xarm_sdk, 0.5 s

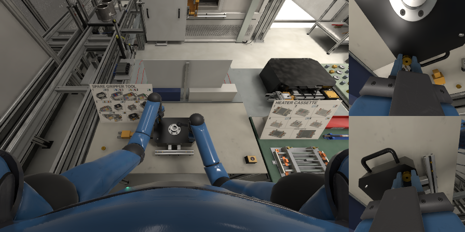R 432 -111 107, 0 0 -100, -99 15 0, 25. L 568 109 108, 0 0 -100, -79 61 0, 25. Base. Head 0 58. Camera 99 0 906, 53 0 -85, 0 -100 0
right.set_servo_cartesian([432.2, -110.5, 107.4, -179.8, 0.0, -98.6])
right.set_gripper_position(222)
left.set_servo_cartesian([568.2, 109.3, 108.0, 179.9, 0.0, -127.6])
left.set_gripper_position(227)
base.move(0.0, 0.0, 0.0)
head.move(-0.1, 58.0)

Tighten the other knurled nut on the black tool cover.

right.set_servo_cartesian([431.5, -110.5, 107.0, -179.8, 0.0, -150.1])
right.set_gripper_position(358)
left.set_servo_cartesian([568.4, 109.3, 107.9, 179.9, 0.0, -179.3])
left.set_gripper_position(363)
base.move(-0.1, -0.1, 0.0)
head.move(0.0, 58.1)
